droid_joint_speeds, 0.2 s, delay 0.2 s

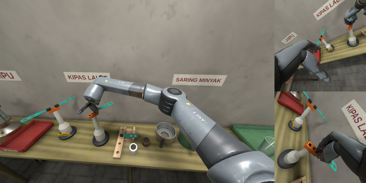R joints 88 25 -69 67 -120 62 -153, 646 117 285, 17 -15 -97, 83 56 6, 8, tips 16 36 122, 25 61 124, 6 60 123, -14 43 56. L joints -13 74 53 130 86 -98 25, 404 429 455, 0 0 -100, -100 0 0, 96, tips 17 13 122, 29 -106 123, 6 -107 125, -18 -107 121. Torso joints 772. Base. Camera 135 -25 697, 83 -23 -51, -26 -96 0

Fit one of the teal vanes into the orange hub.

[0.03, 0.02, 0.01, 0.04, 0.02, 0.04, 0.01, 1.00, 0.000, 0.000, 0.000, 0.000, 0.000, 0.000, 0.000, 0.000, 0.000, 0.000, 0.000, 0.000, 0.00, -0.01, 0.01, 0.01, 0.00, -0.01, 0.00, 0.00, 0.000, 0.000, 0.000, 0.000, 0.000, 0.000, 0.000, 0.000, 0.000, 0.000, 0.000, 0.000, 0.000, 0.000, 0.000, 0.00]
